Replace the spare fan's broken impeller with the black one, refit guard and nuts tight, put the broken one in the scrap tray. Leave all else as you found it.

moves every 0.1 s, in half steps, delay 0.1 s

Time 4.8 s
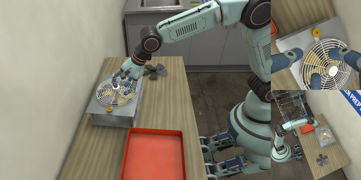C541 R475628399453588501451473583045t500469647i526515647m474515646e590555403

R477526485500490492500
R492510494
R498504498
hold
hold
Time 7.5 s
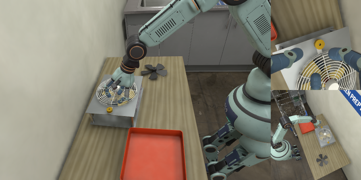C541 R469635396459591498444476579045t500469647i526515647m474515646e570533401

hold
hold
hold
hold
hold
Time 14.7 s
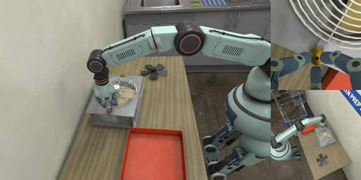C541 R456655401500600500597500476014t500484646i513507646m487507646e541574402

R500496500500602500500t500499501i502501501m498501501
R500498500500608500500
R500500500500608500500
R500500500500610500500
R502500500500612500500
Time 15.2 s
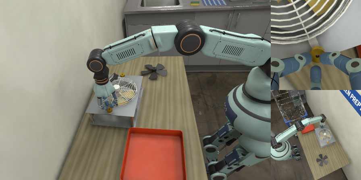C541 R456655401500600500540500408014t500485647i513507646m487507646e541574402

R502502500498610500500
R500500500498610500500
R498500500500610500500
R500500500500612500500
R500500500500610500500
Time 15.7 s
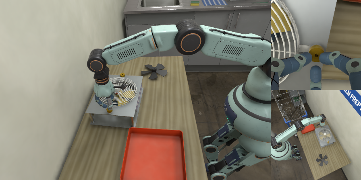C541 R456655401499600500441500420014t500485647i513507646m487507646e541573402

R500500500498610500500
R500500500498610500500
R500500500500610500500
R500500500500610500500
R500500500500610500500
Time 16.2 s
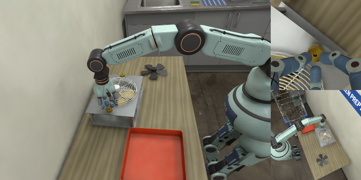C541 R456655401499600500402499521014t500485647i513507646m487507646e541573402

R500500500498610500500
R500500500498610500500
R500500500500610500500
R500500500500610500500
R500500500500610500500
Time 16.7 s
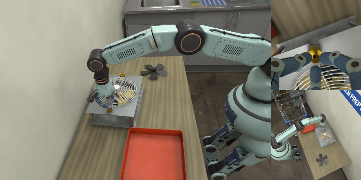C541 R456655401500600500468500595014t500485647i513507646m487507646e541573402

R500500500500610500500
R500500500500610500500
R500500500498610500500
R500502500498610500500
R500504500500608500500
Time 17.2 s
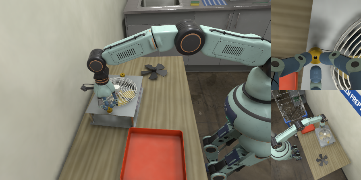C541 R456655401500600500557500582014t500485647i513507646m487507646e541574402

R500504500500594500500
R500504500500572500500
R500510500500542500500
R500514500500510500500
R500510500500474500500
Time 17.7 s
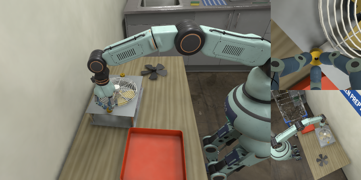C541 R456656401499600500598501521014t500485647i513507646m487507646e541574402

R500504500500442500500
R500502500500416500500
R500502502502398500500
R500502502502390500500m501503501
R500502502500388500500
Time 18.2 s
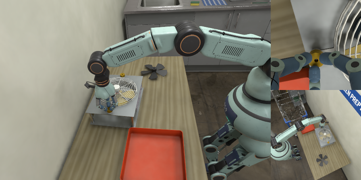C541 R456657400500600500570500571014t500485647i513507646m486505646e541574402

R498502502500390500500
R498502502500390500500m501504501
R500502502500390500500m501505501
R500502502500390500500
R498502502500388502500m500506501
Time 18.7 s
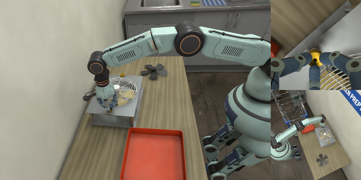C541 R456657400500600500474500597013t500485647i513507646m487505646e541575402

R498502500500390502500
R498502500500390500500m498505501
R500502500502388500500
R500502500500390500500
R500502500500390500500m499498500
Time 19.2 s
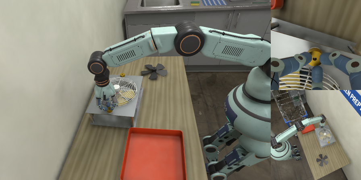C541 R456657401499600500401499515016t500484647i512508646m487511647e541574402

R500500500500390500500m500497500
R500500500502388500500i500499500m500497500
R500500502502390500500
R500500502500390500500
R500500500500390500500i499498500
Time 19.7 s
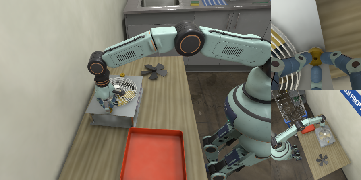C541 R456657401500600500429500430016t500485647i514509647m487508647e541575402

R500500500500388500500i498497499
R500500500500388500500
R500500502502388500500i498496499
R500500502502390502500
R498500502500390502500i498495498
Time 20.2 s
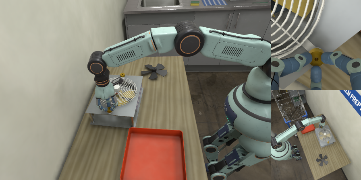C541 R456657401500600500525500403016t500485647i514510648m487508647e541575402

R498502502500388500500i497495498
R498502500502392500500
R498500500500408500500i497495498m501498499
R498500500500428500500m502498499
R498502500500458500500
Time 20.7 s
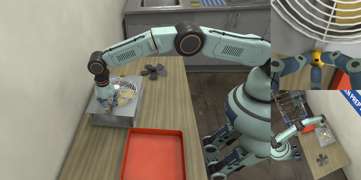C541 R456657401500600500594500467017t500485647i514508647m485509647e541575402

R500502500i496496497m503498498
Rm504498498
hold
R498500500i495497498
R500496500m505499498
R500492498500506502500
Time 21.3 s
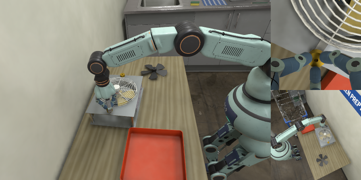C541 R456657401500600500599500485017t500485647i515507647m485508647e541575402

R500492498500528502500m506498498
R502496500500556500500i499500500m502499500
R502498500500584498500i502502501m499500501
R500496500500602500500i503503501m498501501
R500498500500608500500
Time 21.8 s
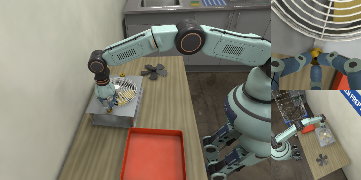C541 R456656401500600500580500440012t500485647i511506646m489507646e542573402

R500498500500610500500
R500500500500610500500
R500500500498608500500m499500500
R500500500498612500500
R500500500500610500500
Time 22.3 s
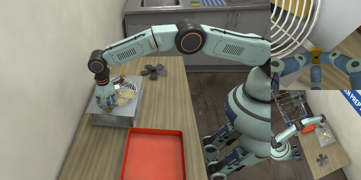C541 R456656400499600500499500400014t500485647i513507646m487507646e542573402

R500500500500610498500
R500500500498610500500
R500500500500612500500
R500500500500610500500
R500500500500612500500
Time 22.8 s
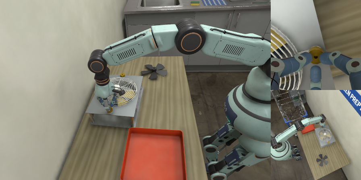C541 R456655401500600500414500450014t500485647i513507646m487507646e542573402

R500500500498612500500
R500500500498610500500
R500500500500610500500
R500500500500612500500
R500500500500610500500
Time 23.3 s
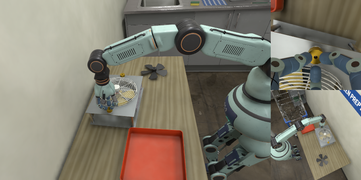C541 R456655400500600500413500550014t500485647i513507646m487507646e542573402

R500500500500608500500
R500500500498610500500
R500500500498610500500
R500500500500610500500
R500500500500612500500
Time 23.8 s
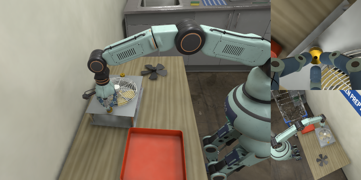C541 R456655400500600500498500600014t500485647i513507646m487507646e542573402

R500500500500610500500
R500502500500610500500
R500504500500608500500
R500504500500594500500
R500504500500572500500
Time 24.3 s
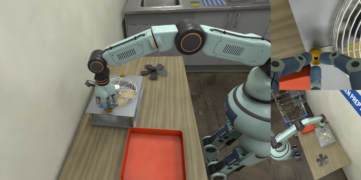C541 R456656400500600500585500552014t500485647i513507646m487507646e542573402

R500510500500540500500
R500514500500508500500
R500512500500472500500
R500510500500442500500
R500508500500416500500i500500501m500501501
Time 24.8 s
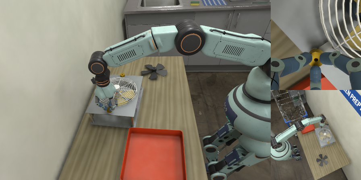C541 R456657400499600500596501529014t500485647i513508646m487507646e541574402

R498508500500398500500m500502501
R498508500500390500500
R500510500502388500500
R500510500502386500500m501502501
R500510500500386500500m501503501
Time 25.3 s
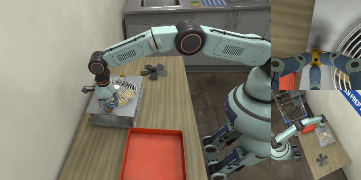C541 R456657400499600500536500593014t500485647i512508646m486506646e541574402

R498510500500388498500i501500501
R498510500500386498500
R500510500500388500500m501504502
R500510500500386500500
R500510500500386498500i502500502
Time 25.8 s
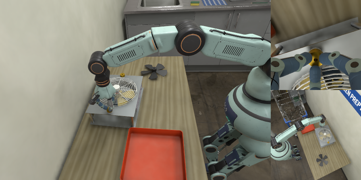C541 R456657400499600500438499578014t500485647i512507646m487506646e541573402

R498510500500386498500i502500501
R498510500500388500500m499505501
R500510500500388500500
R500510500500386498500
R498510500500386498500m499506501
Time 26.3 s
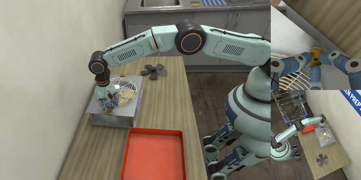C541 R456657400499600500401499486013t500485647i513507647m488506646e541573402

R500510500500386500500i502501501
R500510500502388500500
R500510500502386500500m498504502
R500510500502386500500
R500510500502386498500m497503502
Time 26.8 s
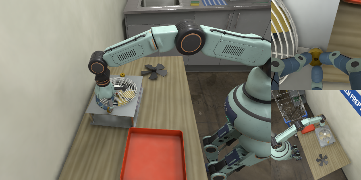C541 R456657400499600500462499407014t500485647i513507646m488509646e541574402

R500510500502386498500m497502502
R500510500500388500500
R500510500500386500500i502501502m496501502
R500510500502386500500
R500510500502388500500
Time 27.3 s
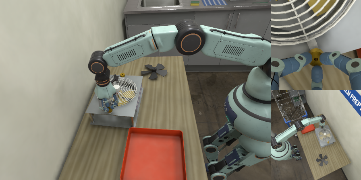C541 R456657400499600500560500420014t500485647i513508646m488509647e541574402

R500510500500404500500
R498510500500426500500i503500501m496501501
R498510500500458500500
R500510500500484500500i504499501
hold
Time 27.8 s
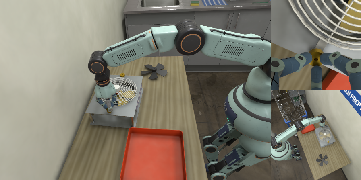C541 R456657400499600500599501483015t500485647i512509646m487509647e541574402

Ri504499502m496500502
R498510500500500500500
R498510500500510500500
R498510500500522500500i505499502
R498510500500544500500
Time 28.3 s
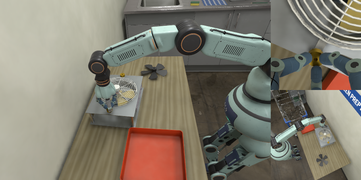C541 R456657400499600500598501478014t500485647i512508646m487509647e541574402

R498508500500566498500
R498508500500584498500i505500502m496499502
R498508500500598500500m499499500
R500508500500604500500m502499499
R500506500500606500500i503502502m503500499
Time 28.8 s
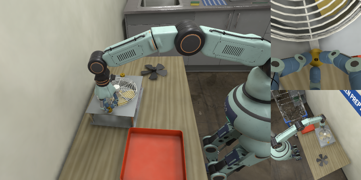C541 R456657401500600500550500414016t500485647i515505647m484508648e541574402

R500506500500606500500
R498506498500604500500i502504502m502500499
R498506498500606500500
R500504498500608500500i501505502
R500504500500606500500i501506502
